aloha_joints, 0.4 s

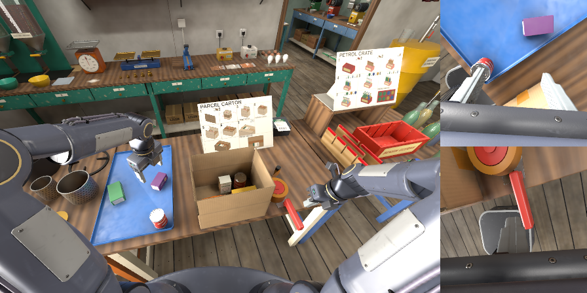R joints 1 16 -32 118 16 38 -43, 372 -326 973, 17 26 -95, 0 -96 -26, 0. L joints -4 21 -1 100 -30 60 80, 462 257 1056, 6 10 -99, 88 -47 1, 79. Torso joints 577. Base. Head 0 45. Camera 54 0 1593, 71 0 -71, 0 -100 0
[-0.070, 0.366, -0.022, 1.752, -0.522, 1.043, 1.395, 0.72, 0.025, 0.282, -0.555, 2.068, 0.272, 0.660, -0.759, 0.00, 0.577, 0.000, 0.000, 0.000, 0.000, 0.785]

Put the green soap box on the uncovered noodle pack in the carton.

[0.265, 0.456, -0.025, 1.656, -0.438, 0.919, 0.776, 0.72, 0.024, 0.282, -0.555, 2.068, 0.271, 0.659, -0.757, 0.00, 0.577, 0.000, 0.000, 0.000, -0.001, 0.785]
